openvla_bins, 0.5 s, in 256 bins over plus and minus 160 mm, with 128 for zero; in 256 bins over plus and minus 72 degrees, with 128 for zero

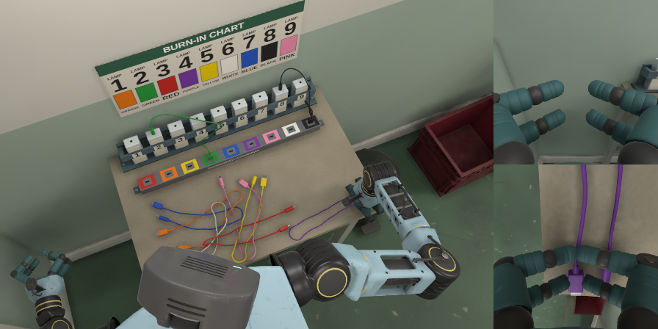R 355 120 1390, 1 41 91, -48 -80 37, 0, tips 19 -5 108, 19 7 108, -19 14 108, -19 -14 108. L -540 227 1165, -36 -81 47, 93 -34 14, 22, tips 19 19 109, 19 -19 109, -19 -19 109, -19 19 109. Base. Camera 2125, -1 -41 -91

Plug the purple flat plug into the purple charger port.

128 128 127 128 128 128 0 128 128 128 128 128 128 128 128 128 128 128 128 128 128 128 128 128 128 50 128 128 128 128 128 128 128 128 128 128 128 128 128 128 128
